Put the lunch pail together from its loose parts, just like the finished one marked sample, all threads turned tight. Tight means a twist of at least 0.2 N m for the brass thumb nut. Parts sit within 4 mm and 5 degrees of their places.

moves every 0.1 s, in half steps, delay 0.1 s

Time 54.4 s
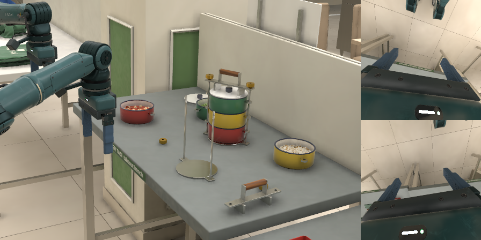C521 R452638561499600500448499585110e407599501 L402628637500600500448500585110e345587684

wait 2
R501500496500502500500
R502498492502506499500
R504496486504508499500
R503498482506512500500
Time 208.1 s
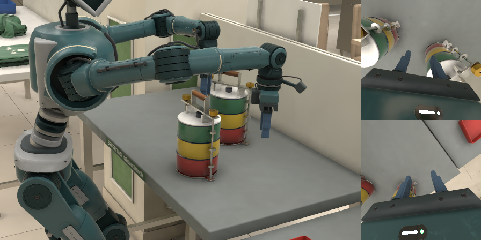C521 R560648607498600501491501400050e497589567 L524647690500600499526501597050e487601755

hold
hold
hold
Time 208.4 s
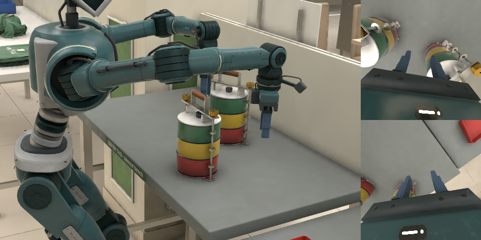C521 R560648607498600502491501400050e497589567 L524647690500600499526501597050e487601755

done
